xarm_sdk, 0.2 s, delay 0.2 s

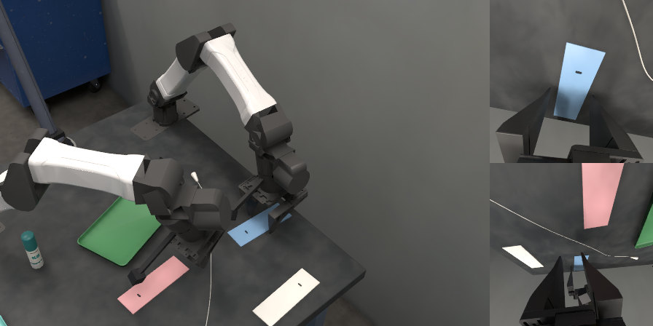R 497 -10 77, 2 48 -88, -100 0 -2, 34. L 492 196 16, 8 13 -99, -99 14 -6, 70. Camera 993 -470 997, -46 55 -69, 74 67 4
right.set_servo_cartesian([497.1, -9.9, 77.2, -178.6, 28.5, -89.1])
right.set_gripper_position(385)
left.set_servo_cartesian([491.5, 195.6, 15.9, -176.5, 7.8, -97.8])
left.set_gripper_position(790)

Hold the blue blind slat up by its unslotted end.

right.set_servo_cartesian([497.1, -10.1, 77.1, -178.6, 28.5, -89.1])
left.set_servo_cartesian([490.0, 199.5, 31.5, -176.8, 8.1, -101.7])
